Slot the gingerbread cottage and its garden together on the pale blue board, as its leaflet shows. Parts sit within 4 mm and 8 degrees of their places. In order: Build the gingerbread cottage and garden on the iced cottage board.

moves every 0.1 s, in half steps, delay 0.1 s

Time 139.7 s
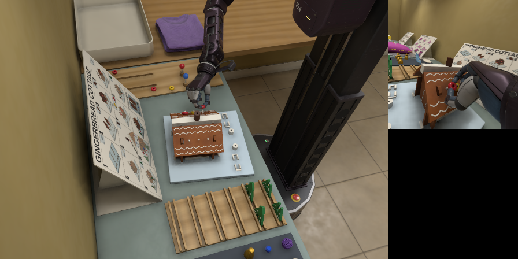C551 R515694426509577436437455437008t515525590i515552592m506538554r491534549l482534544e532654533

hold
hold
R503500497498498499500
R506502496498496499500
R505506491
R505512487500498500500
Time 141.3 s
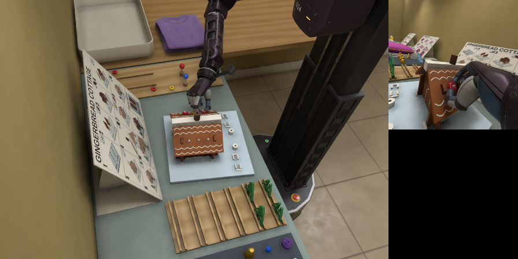C551 R516697423511576436438455436009t515524591i515553592m506538554r492534549l482534544e533656530

Rt499494500i499507500m500499504r500500502l500499502
Rt500498499m500499506r500501504l500498502
Rm500499506l500499504
R500496500r500500503
R497484514503502499500m500500502r500499503
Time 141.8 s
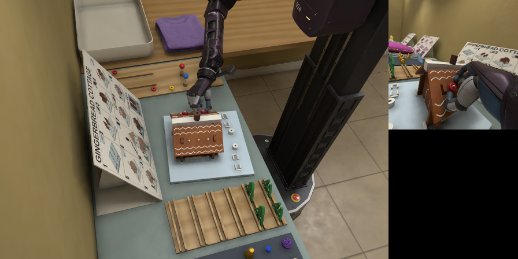C551 R516697423511576436438455436018t514518591i514560592m506537560r492534552l482532547e533656530

R491472531503504497500i500499500r500500502l501500501
R477462556507508494500r500500502l501500501
R463458576512514492500l500500501
R453460587517518489500e473412560
R448464589519520488500e477406557
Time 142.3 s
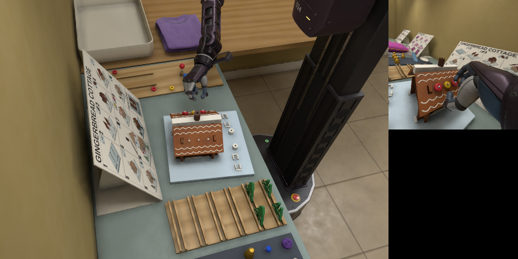C551 R510689437510579440431462438017t514519590i514559592m506537562r492534556l482533550e527641543

R446470589520522486500e485408552
R444472592520524486500e493410548
R443474592519524488500
R443476592521526489500
R442478594521526491500
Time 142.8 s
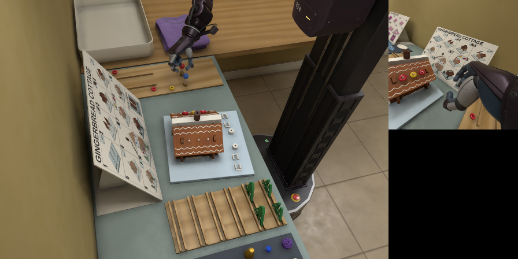C551 R497682459508587451417479448017t514519590i514559592m506537562r492534556l482533550e526623553

R443480592520524492500
R447484585517520494500e511440523
R453488574513518494500e507450515
R464492557510512495500
R475496540507508498500
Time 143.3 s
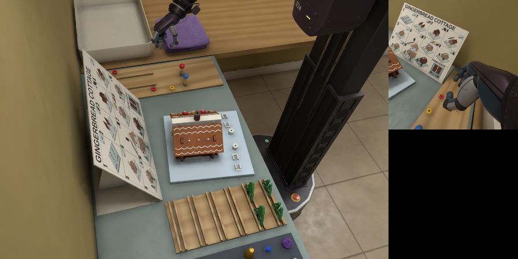C551 R482678482506593463407492464017t514519590i514559592m506537562r492534556l482533550e528607560

R489498519504504500500
R498500506
hold
hold
B500501505
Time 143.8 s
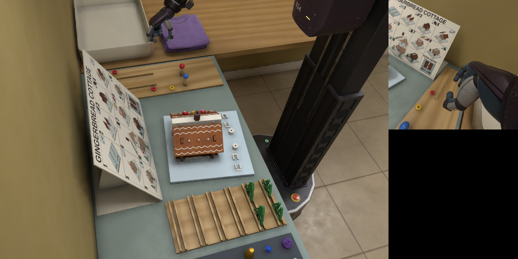C551 R479678488506594466406494467017t514519590i514559592m506537562r492534556l482533550e529605560

B501505518
B501509535
B501513550
B502515558
B502516559
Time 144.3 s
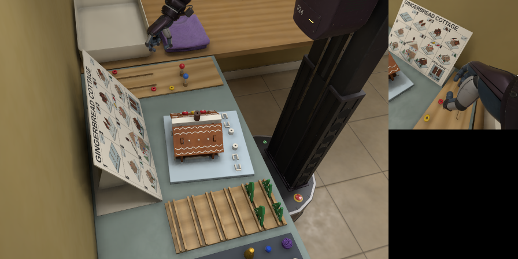C551 R479678472509594466409494458017t514519590i514559592m506537562r492534556l482533550e522605548

B502513552
B501509537
B500505519
hold
hold
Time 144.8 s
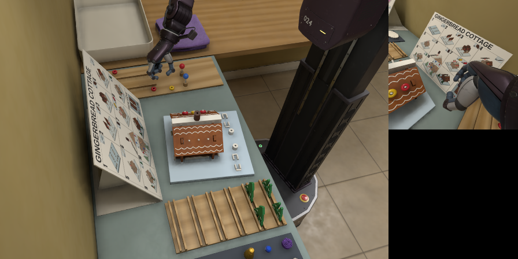C551 R483678442515594469417494444017t514519590i514559592m506537562r492534556l482533550e513605526

hold
hold
hold
hold
hold
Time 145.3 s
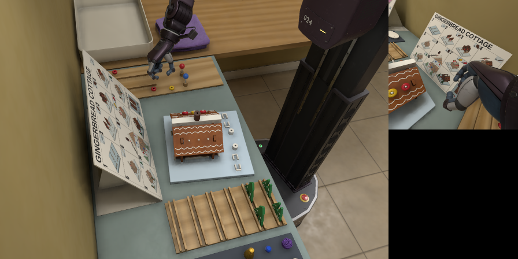C551 R483678443515594468417494444017t514519590i514559592m506537562r492534556l482533550e513605526

hold
R503504499
R503514499e500514500
R503526499e500528500
R503538499e500538500
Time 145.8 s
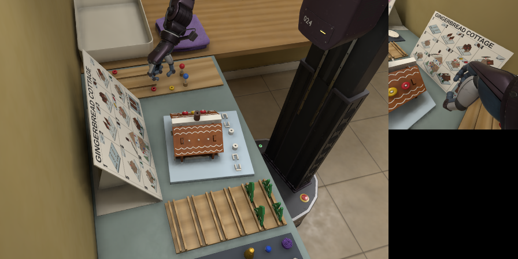C551 R483680443515594469417494444017t514519590i514559592m506537562r492534556l482533550e513606525

R501546498e500546500
R501548498e500550500
R503548499e501548503
R504544500e501546503
R503544499e501546503
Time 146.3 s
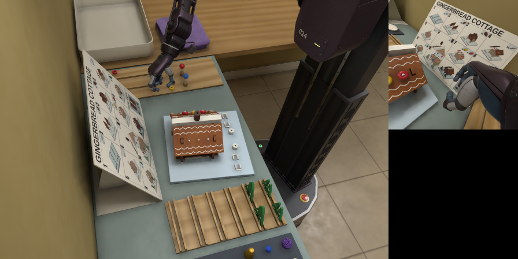C551 R483692443515594469417494444017t514519590i514559592m506537562r492534556l482533550e513618525

R503544499e500546500
R503544499e500544500
R503542499e500542500
R503540499e501542503
R503540499e501542503
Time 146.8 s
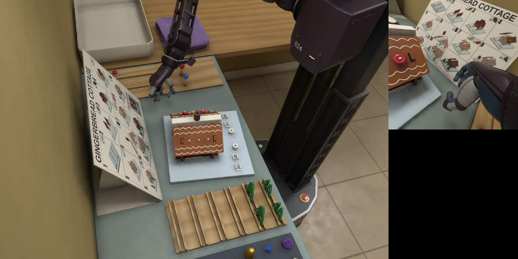C551 R483704443515594468417494444017t514519590i514559592m506537562r492534556l482533550e513629525

R502542501e501544503
R502544501e500544500
R503540499e500542500
R503534499e502534501
R503520499e501524503
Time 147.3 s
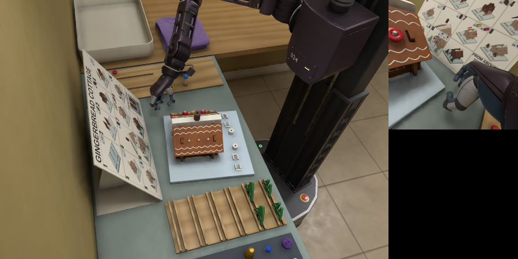C551 R483716443515594468417494444017t514519590i514559592m506537562r492534556l482533550e513642525

hold
hold
hold
hold
R486500514502502501500
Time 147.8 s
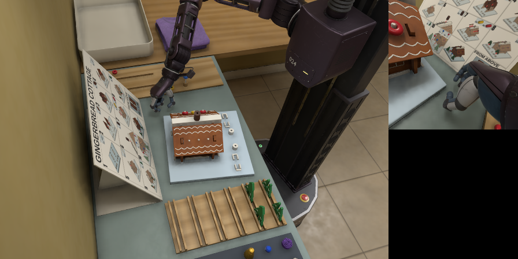C551 R483716443514594468417494444017t514519590i514559592m506537562r492534556l482533550e513643526

R469498533504506500500e507498515
R453496557509512499500e514500531
R446494578513518500500e519510541
R444494592515522501500e522512544
R449496598517526500500e523504541
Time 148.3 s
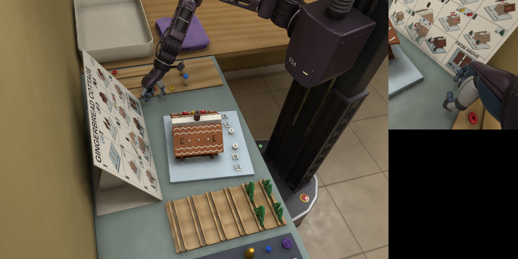C551 R473716457512596474412498453017t514519590i514559592m506537562r492534556l482533550e516644531

R447496598521530501500
R444494594523532502500
R436494587520532503500
R425496581519532505500
R413496568519530507500
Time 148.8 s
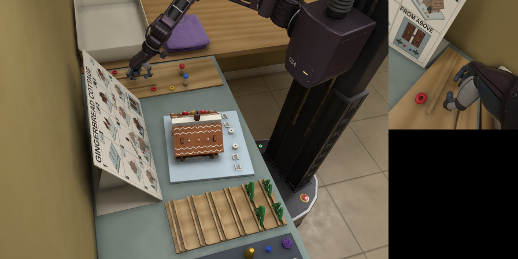C551 R457715482506599488402503478017t514519590i514559592m506537562r492534556l482533550e520644538

R408498553517526506500
R410498537513520505500
R420500521509516505500
R441504510507510505500
R464508504
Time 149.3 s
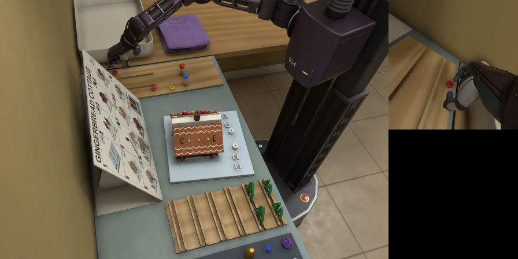C551 R433715494501600499400501498017t514519590i514559592m506537562r492534556l482533550e513647524

R483504500501502503500
R496500499
hold
hold
hold
